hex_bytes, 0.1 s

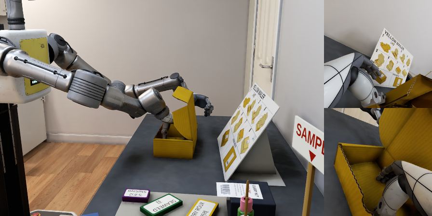R 53 497 1287, 1 100 0, 93 -1 37, 78, tips 11 3 134, 24 97 136, 6 98 135, -11 101 131. L 167 384 1417, -18 26 -95, -98 -1 18, 43, tips 14 -23 134, 25 -82 135, 6 -82 135, -11 -83 131. Base. Camera 1275, 0 26 97, 100 1 0

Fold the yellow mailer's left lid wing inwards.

8008008008008008006298007EF8027FF8177FD8008008008008008008158358478008008007B17FB81E7FE8007F08008007E28008007E3800800800800
